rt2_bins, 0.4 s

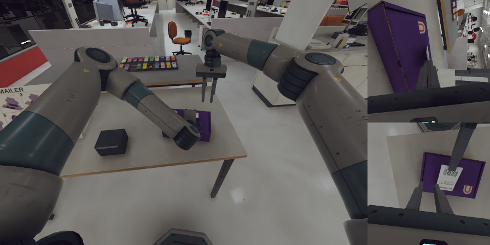R 719 -37 979, -14 0 -99, 0 100 0, 30. L 649 36 913, 88 0 -47, 47 0 88, 0. Base. Head 7 44. Camera 138 11 1379, 71 9 -70, 12 -99 0

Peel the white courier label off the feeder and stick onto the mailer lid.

0 132 174 67 128 128 128 195 121 128 110 128 128 128 255 128 128 128 128 128
